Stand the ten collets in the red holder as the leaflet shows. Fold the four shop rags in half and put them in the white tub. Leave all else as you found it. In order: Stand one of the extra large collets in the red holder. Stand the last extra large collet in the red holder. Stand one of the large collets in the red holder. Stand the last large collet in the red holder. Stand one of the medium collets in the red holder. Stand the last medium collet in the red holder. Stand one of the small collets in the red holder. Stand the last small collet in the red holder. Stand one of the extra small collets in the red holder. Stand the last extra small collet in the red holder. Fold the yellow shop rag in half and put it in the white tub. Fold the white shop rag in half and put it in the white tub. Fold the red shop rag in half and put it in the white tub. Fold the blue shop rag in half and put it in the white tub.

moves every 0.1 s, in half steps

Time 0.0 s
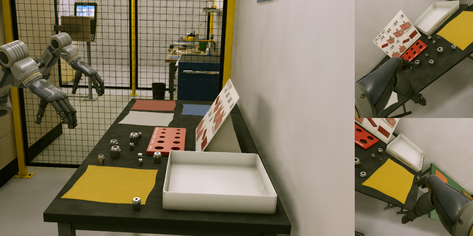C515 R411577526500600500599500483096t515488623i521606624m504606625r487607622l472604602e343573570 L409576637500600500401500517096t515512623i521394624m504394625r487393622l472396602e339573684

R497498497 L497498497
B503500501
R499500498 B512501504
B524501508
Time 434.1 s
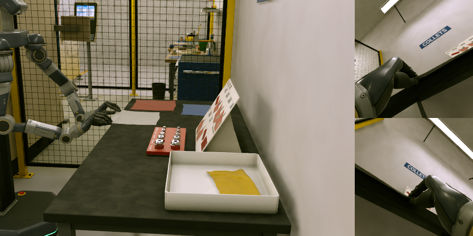C515 R418631714598518504517402501000t514539625i522549625m505553627r487547622l473549609e291631690 L420632769598518487482598502000t514459626i520447626m503453626r487453622l472451609e331613836

Re498500514
hold
Re499502512
hold
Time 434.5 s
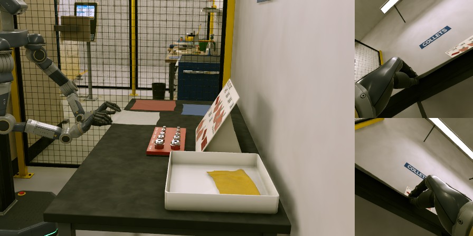C515 R418631714598518504518402501000t513539625i522549625m505553627r487547622l473549609e291631693 L420632769598518487482598502000t514459626i520447626m503453626r487453622l472451609e331613836

Re499500510
hold
hold
Re499502510
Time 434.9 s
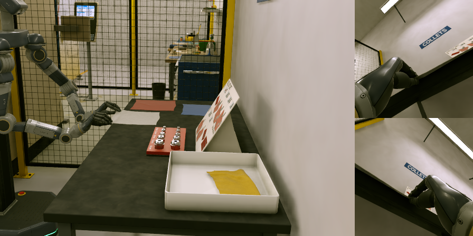C515 R418631714598518504518402501000t513539625i522549625m505553627r487547622l473549609e291631694 L420632769598518487482598503000t514459626i520447626m503453626r487453622l472451609e331613836

hold
hold
Re500500508
hold
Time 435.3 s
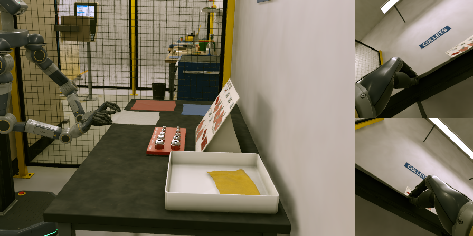C515 R418631714598517504517402501000t513540625i522549625m505553627r487547622l473549609e290631696 L420632769598518487482598502000t514459626i520447626m503453626r487453622l472451609e331613836

hold
Re499500510
hold
hold
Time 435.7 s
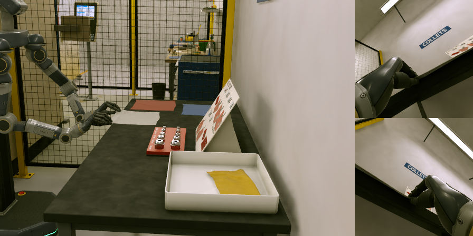C515 R418631714598518504518402501000t513540625i522549625m505553627r487547622l473549609e290631698 L420632769598518487482598502000t514459626i520447626m503453626r487453622l472451609e331613836

Re501498511
hold
Re499500512
R499492498499500502500 L498492499501500502500
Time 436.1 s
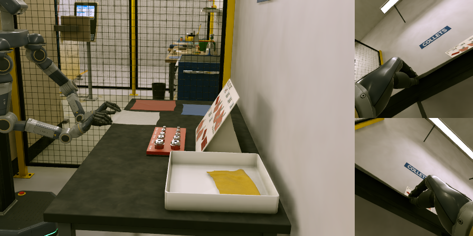C515 R418631714598518504517402501000t513540625i522549625m505553627r487547622l473549609e290631700 L420632769598518487482598502000t514459626i520447626m503453626r487453622l472451609e331613836

R498478499500500506500 L498478499500500506500
R501460498499502510500 L500462500501500511500
R504444499500502515500m500494497 L506444500502498515500
R509436498500500516500 L511436499502498517500
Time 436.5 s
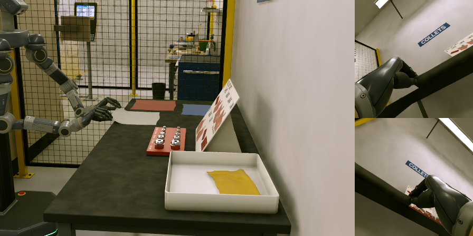C515 R419624714597525503525403501000t513540625i522549625m504552626r487547622l473549609e287631698 L421624769596526488474597503000t514459626i520447626m503453626r487453622l472451609e330611840

R513434499499500518500 L513434499502500517500
R515436498499502518500 L515434498503500518500
R517436498499500518500 L519436499503500518500
R519432499500500516500 L519436499502500517500e520476512
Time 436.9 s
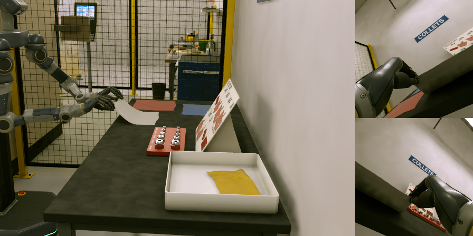C515 R422611714592539503539408501000t513540625i522549625m504552626r487547622l473549609e290631701 L425611768591539489461592505000t515459626i520447626m503453626r487453622l472451609e330607844

R516432500500500516500 L517434498502500517500e528470510
R514438502499500518500 L515434498503500518500e533466507
R511440497499500520500 L511434497503500519500e540460507
R508436494499500518500e561454594 L510434494501500519500e545452504
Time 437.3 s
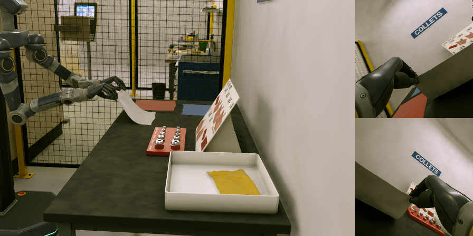C515 R426597715586551503551414502000t513540625i522549625m504552626r487547622l473549609e300625725 L429597768585552489449586507000t514459626i520447626m503453626r487453622l472451609e337600846

R505436489499502518500e563446580 L507434489502500517500e547446503
R503434490501502519500 L501434488502500517500e548440499
R499434489501500519500 L497436489503500519500
R497434489499500518500 L495436488503498519500
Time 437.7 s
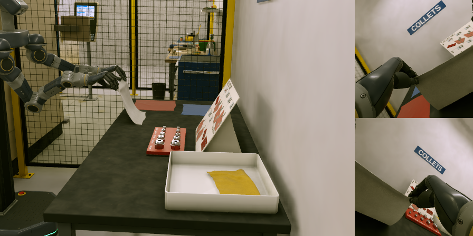C515 R427585713579562502562421501000t513540625i522549625m504552626r487547622l473549609e314612741 L430585766578562490439579507000t515459626i520447626m503453626r487453622l472451609e347587847

R495434488499500518500 L495434486503498518500
R492436483499500518500 L494436484502500517500e539430486
R490436483499500518500 L490436483501500519500
R487438480499500518500e557422518 L487438480503500519500
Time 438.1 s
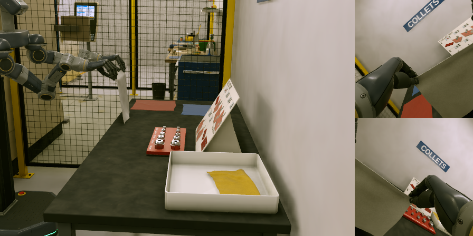C515 R425570710568573502573432502000t513540625i522549625m504552626r487547622l473549609e328597748 L428570763567573492427568508000t515459626i520447626m503453626r487453622l472451609e356572844

R484440477499500518500 L482442474503500518500
R478444473501500519500 L478444473503498518500
R475446470501500519500 L475446470503498519500
R474450472500500516500 L475448470502500517500
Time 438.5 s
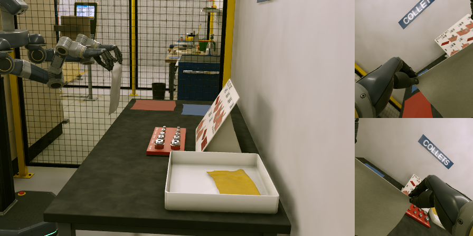C515 R421558704557582502582443502000t513540625i522549625m504552626r487547622l473549609e339580748 L424558758556583494418556509000t515459626i520447626m503453626r487453622l472451609e362560836

R478454475500500516500e536438489 L476454473502500515500e517452467
R481462478498500514500e527446491 L481462478503500513500
R484472483499500510500 L486470484501500511500
R490482491500500506500 L490482491500500506500
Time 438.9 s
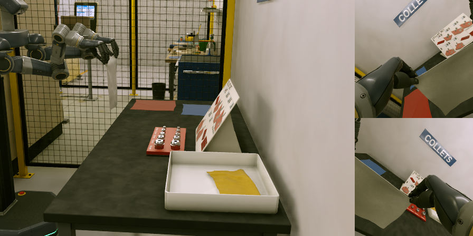C515 R417550700548588501588452502000t513540625i522549625m504552626r487547622l473549609e346569746 L419550753547588495413548510000t515459626i520447626m503453626r487453622l472451609e365551829

R495492495 L495492496
hold
hold
hold
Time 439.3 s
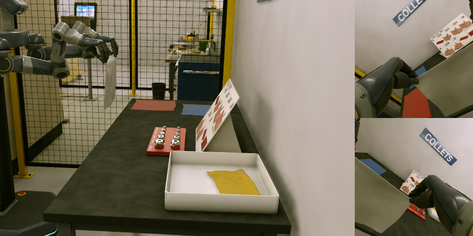C515 R416549699547588501588453502000t513540625i522549625m504552626r487547622l473549609e346567746 L419549753546588495412547510000t515459626i520447626m503453626r487453622l472451609e366551829

hold
hold
R498498499
hold
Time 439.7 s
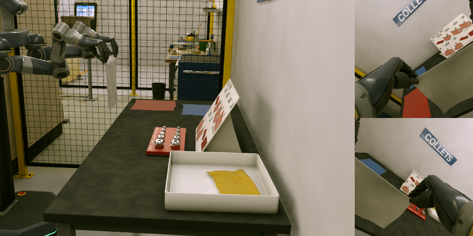C515 R416549699547588501588453502000t513540625i522549625m504552626r487547622l473549609e346567746 L419549753547588495412547510000t515459626i520447626m503453626r487453622l472451609e366551829

hold
hold
hold
hold
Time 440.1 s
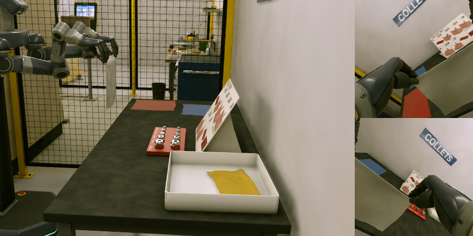C515 R416549699547588501588453502000t513540625i522549625m504552626r487547622l473549609e346567746 L419549753547588495412547510000t515459626i520447626m503453626r487453622l472451609e366551829

hold
hold
hold
hold
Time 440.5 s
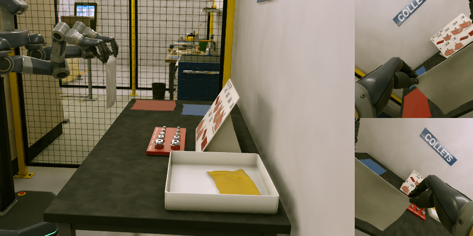C515 R416549699547588501588453502000t513540625i522549625m504552626r487547622l473549609e346567746 L419549753547588495412547510000t515459626i520447626m503453626r487453622l472451609e366551829

B501498500
B502494500
B504488500
B506482500
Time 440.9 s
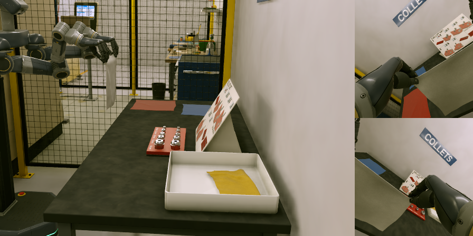C515 R417549697547588501588453502000t513540625i522549625m504552626r487547622l473549609e347567743 L420549751547588494412547510000t515459626i520447626m503453626r487453622l472451609e366551826

B508476500
B510471500
L497498495 B513466500
B514461500
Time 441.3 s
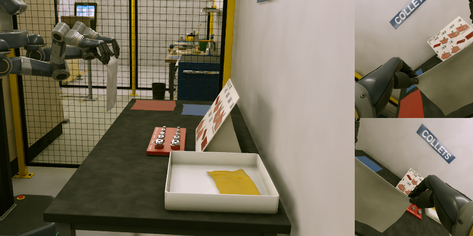C515 R421549684547588501588453502000t513540625i522549625m504552626r487547622l473549609e351567730 L424549738547588495412547510000t515459626i520447626m503453626r487453622l472451609e370551813

B515456500
B517452500
B519448500
B520445500
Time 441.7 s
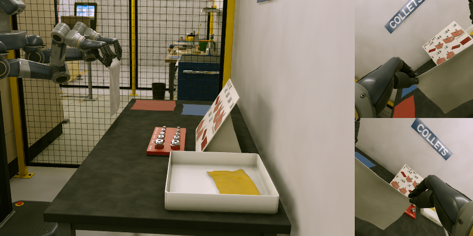C515 R427549663547588501588453502000t513540625i522549625m504552626r487547622l473549609e357567709 L430549716547588495412547510000t515459626i520447626m503453626r487453622l472451609e377551792

B520442500
B521439500
B522436500
B523434500
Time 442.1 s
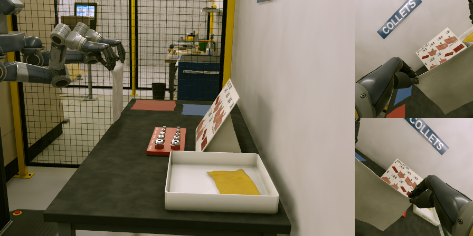C515 R435549636547588501588453502000t513540625i522549625m504552626r487547622l473549609e365567682 L438549689547588495412547510000t515459626i520447626m503453626r487453622l472451609e385551765

B524433500
B524432500
B524432500
B524432500
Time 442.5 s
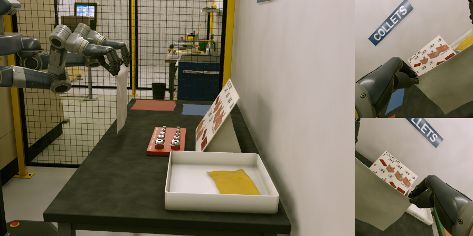C515 R445549605547588501588453502000t513540625i522549625m504552626r487547622l473549609e374567651 L447549658547588495412547510000t515459626i520447626m503453626r487453622l472451609e394551734

B524432500
B524433500
B523435500
B522437500
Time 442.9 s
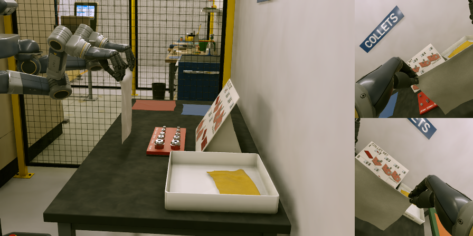C515 R453549575547588501588453502000t513540625i522549625m504552626r487547622l473549609e383567621 L456549628547588495412547510000t515459626i520447626m503453626r487453622l472451609e403551704

B522440500
B521443501
B519446500
B517449500
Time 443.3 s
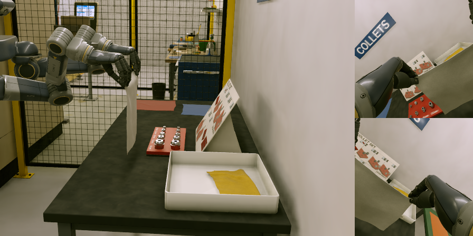C515 R461549549547588501588453502000t513540625i522549625m504552626r487547622l473549609e391567595 L464549602547588495412547510000t515459626i520447626m503453626r487453622l472451609e410551678

B516454500
B515458500
B513463500
B512468500
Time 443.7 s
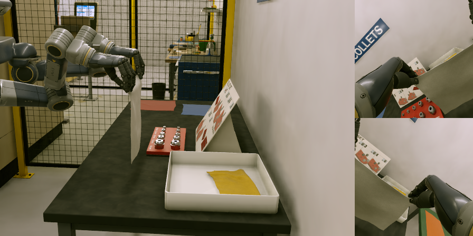C515 R467549529547588501588453502000t513540625i522549625m504552626r487547622l473549609e397567576 L470549583547588495412547510000t515459626i520447626m503453626r487453622l472451609e416550659

B510473500
B508478500
B505484500
B503490500
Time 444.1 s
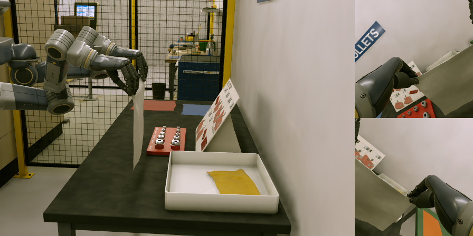C515 R470549519547588501588453502000t513540625i522549625m504552626r487547622l473549609e400567566 L473549572547588495412547510000t515459626i520447626m503453626r487453622l472451609e419550649

B502495500
B505498500
B514496500
B526493500
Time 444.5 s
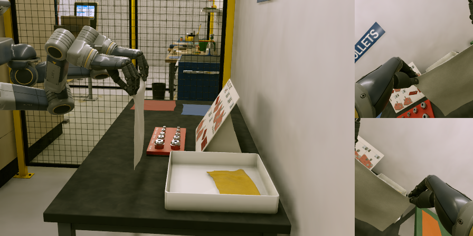C515 R472548518547588501588453502000t513540625i522549625m504552626r487547622l473549609e403567564 L474548572547588495413547510000t515459626i520447626m503453626r487453622l472451609e422551647

B537490500
B544489500
B546488500
B545488500
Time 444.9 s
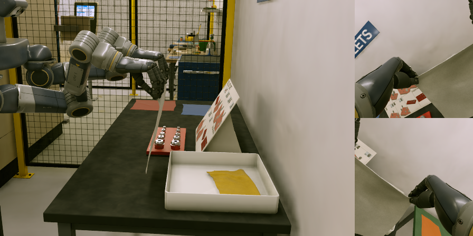C515 R489549513547588501588453502000t513540625i522549625m504552626r487547622l473549609e421568558 L492549566546588495412547510000t515459626i520447626m503453626r487453622l472451609e440551641

B541489500
B534491500
B524493500
B512497500
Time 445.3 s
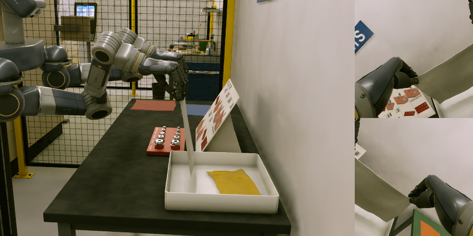C515 R506549507547588501588453502000t513540625i522549625m504552626r487547622l473549609e436567554 L509549560546588495412547510000t515459626i520447626m503453626r487453622l472451609e455550637

hold
hold
hold
hold
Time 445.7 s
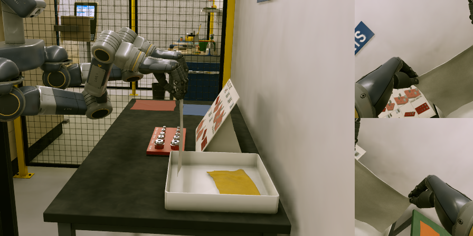C515 R505548507547588501588453502000t513540625i522549625m504552626r487547622l473549609e436567554 L508548561547588495412547510000t515459626i520447626m503453626r487453622l472451609e455550637

hold
hold
hold
hold
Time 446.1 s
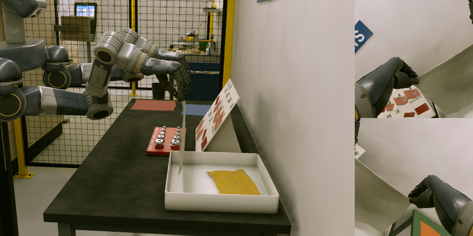C515 R507549507547588501588453502000t513540625i522549625m504552626r487547622l473549609e436567553 L509549560546588495412547510000t515459626i520447626m503453626r487453622l472451609e456551636

hold
R498500499
L501500498
hold
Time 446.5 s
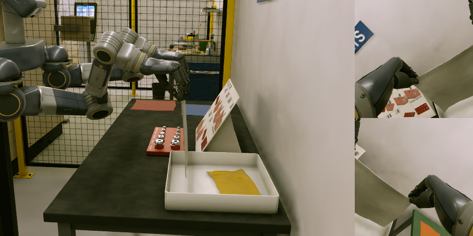C515 R506549507547588501588453502000t513540625i522549625m504552626r487547622l473549609e436568553 L509549560547588495412547510000t515459626i520447626m503453626r487453622l472451609e456551636

hold
R501500498 L500500500
R507502498 L506502500
R517506498 L517506498
